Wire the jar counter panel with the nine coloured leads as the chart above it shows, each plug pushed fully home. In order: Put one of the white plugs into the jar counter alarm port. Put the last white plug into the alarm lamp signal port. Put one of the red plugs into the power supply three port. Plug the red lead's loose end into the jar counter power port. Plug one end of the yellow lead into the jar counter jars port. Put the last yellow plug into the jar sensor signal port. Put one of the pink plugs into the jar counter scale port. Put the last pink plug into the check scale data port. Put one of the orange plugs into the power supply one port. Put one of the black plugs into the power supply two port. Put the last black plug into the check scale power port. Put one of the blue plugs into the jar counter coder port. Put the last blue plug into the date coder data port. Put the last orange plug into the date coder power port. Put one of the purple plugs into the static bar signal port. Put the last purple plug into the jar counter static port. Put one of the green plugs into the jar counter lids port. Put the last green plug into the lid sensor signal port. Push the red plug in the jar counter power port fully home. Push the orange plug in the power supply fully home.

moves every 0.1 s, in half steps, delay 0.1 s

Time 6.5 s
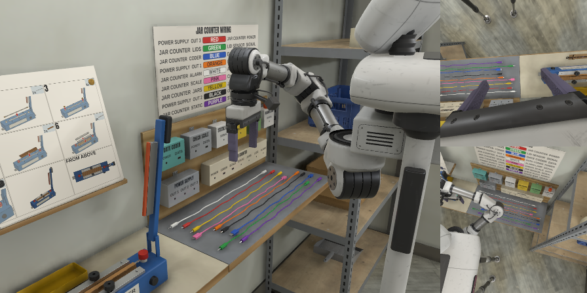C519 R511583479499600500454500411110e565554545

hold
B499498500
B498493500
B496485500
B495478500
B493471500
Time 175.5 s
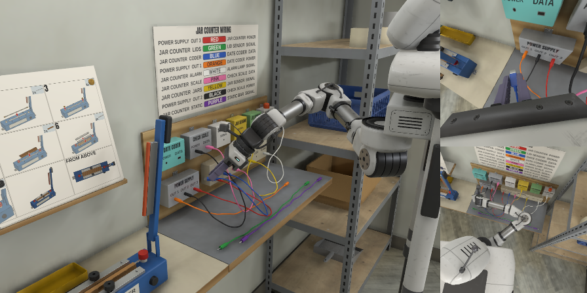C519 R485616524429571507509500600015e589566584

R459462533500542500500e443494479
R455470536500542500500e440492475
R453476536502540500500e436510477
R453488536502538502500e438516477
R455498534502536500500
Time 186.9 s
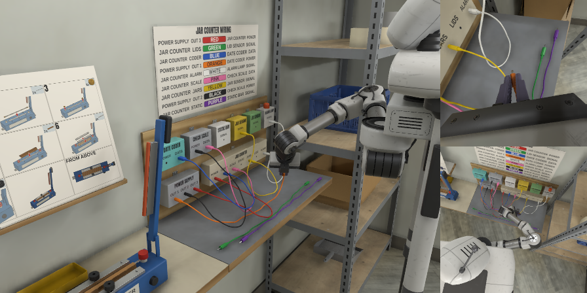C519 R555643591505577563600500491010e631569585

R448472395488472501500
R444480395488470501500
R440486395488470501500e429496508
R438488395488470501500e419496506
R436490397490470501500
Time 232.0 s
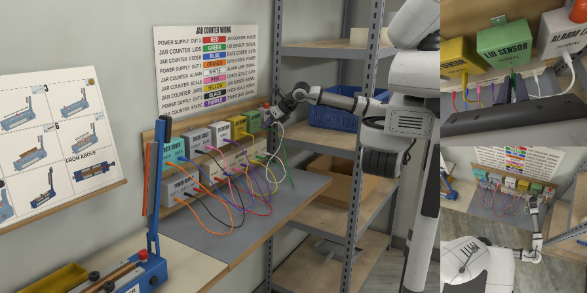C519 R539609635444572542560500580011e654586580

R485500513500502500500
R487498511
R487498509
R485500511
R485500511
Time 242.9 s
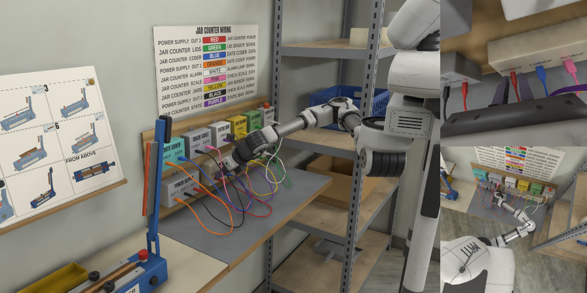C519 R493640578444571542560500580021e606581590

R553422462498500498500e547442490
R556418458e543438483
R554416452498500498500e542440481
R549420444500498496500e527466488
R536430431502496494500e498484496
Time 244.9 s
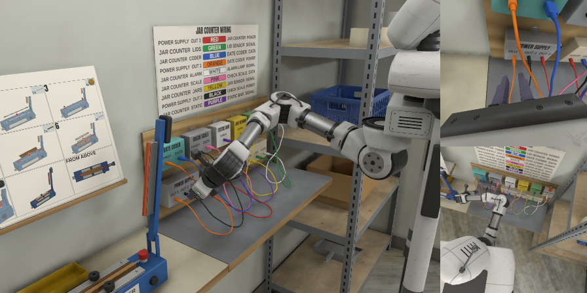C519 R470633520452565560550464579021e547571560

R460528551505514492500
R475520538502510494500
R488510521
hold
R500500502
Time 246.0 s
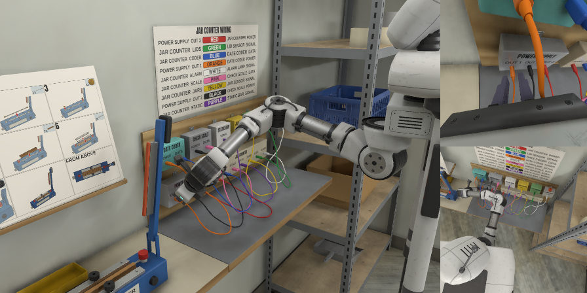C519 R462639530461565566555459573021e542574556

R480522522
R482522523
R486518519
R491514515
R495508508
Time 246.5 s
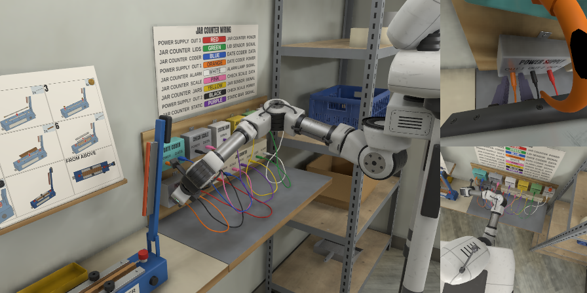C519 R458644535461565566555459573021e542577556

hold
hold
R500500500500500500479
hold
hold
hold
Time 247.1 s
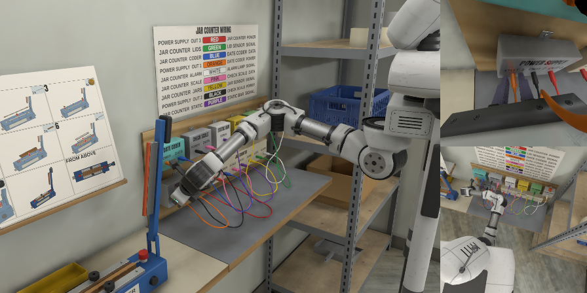C519 R458644535461565566555459573021e542578557

hold
hold
hold
hold
hold
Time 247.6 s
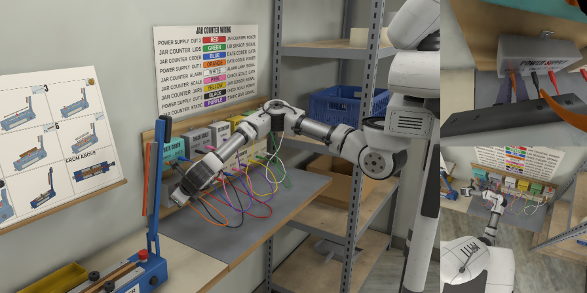C519 R458644535461565566555459573010e542578556

R496500504
R494500505
R489500507
R489500509
hold
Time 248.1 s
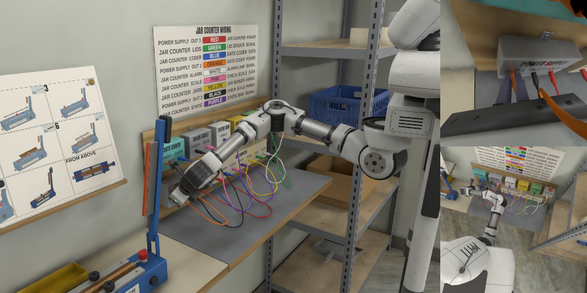C519 R457644535462565566555459573010e542578556

hold
hold
R489500509
hold
R487500509
hold
R487500511
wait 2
R491500507
R498500504
hold
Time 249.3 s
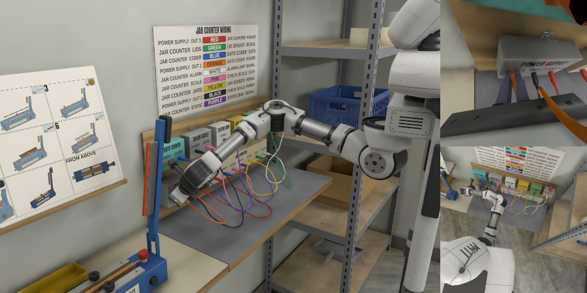C519 R457644535462566565555459573010e542578556

R498500504
hold
hold
R500500500500500500500
hold
hold
hold
R500500500500500500510
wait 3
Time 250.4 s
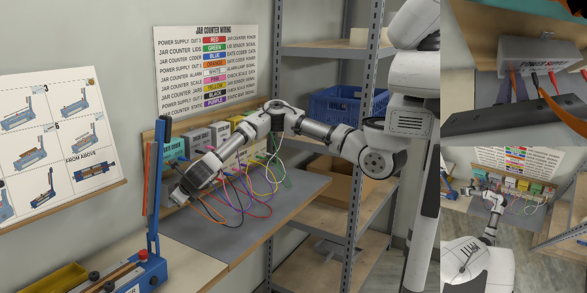C519 R457644535461565565555459573010e542578557

hold
hold
R502496496
R507482487500500502500
R514466471
R528448454496498504500
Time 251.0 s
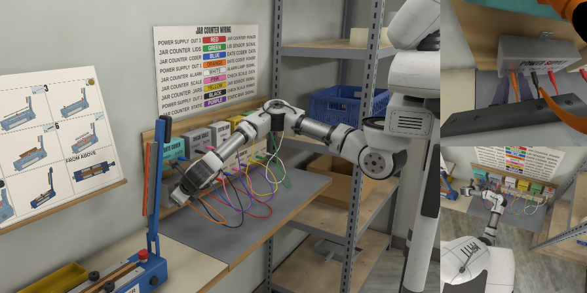C519 R458643534461565565555459573020e542577556

R541438443491494507510
R556428448485490509500
R564424459483486511500
R571422472481484513500
R572422482481482513500
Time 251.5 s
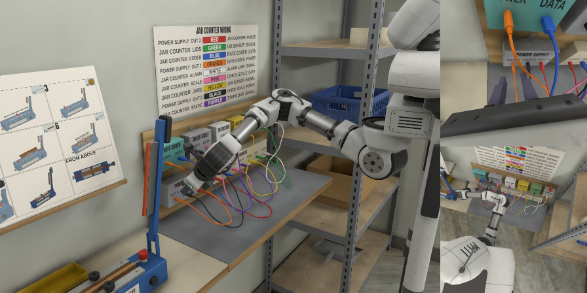C519 R469627522453567557552470580030e549568560

R573420490479484510500e581500567
R573418494479484510515e581518567
R570416500479486510500e582516559
R568416502481488509516e579506546
R564422499483492507500e569502536
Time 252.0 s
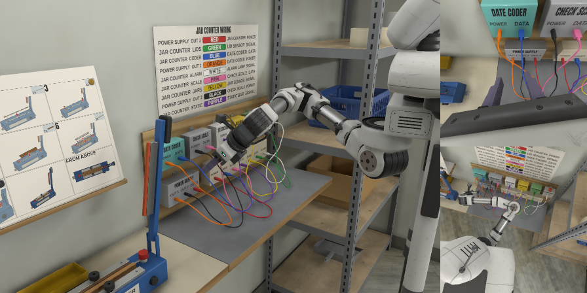C519 R489604519437570535541491591052e573566578

R556434499486494503516
R542450497492496501500
R526468498
R512486499
hold
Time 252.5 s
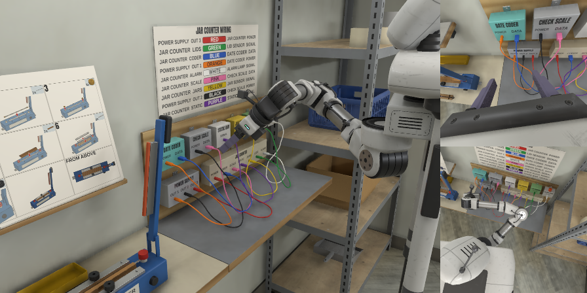C519 R500591518434570527537500593075e581565581

hold
hold
hold
hold
hold
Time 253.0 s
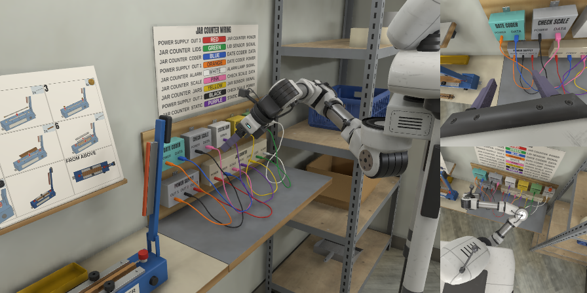C519 R501590518434571527537500593075e582565581

hold
hold
hold
hold
hold
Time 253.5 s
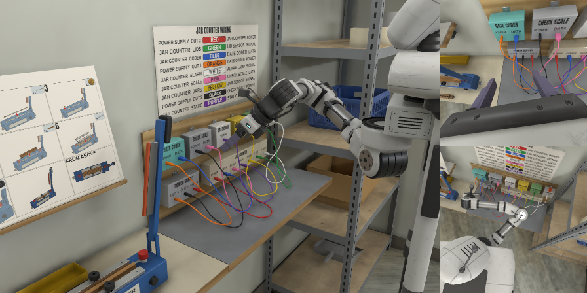C519 R501590518434571527537500593075e582565581

done
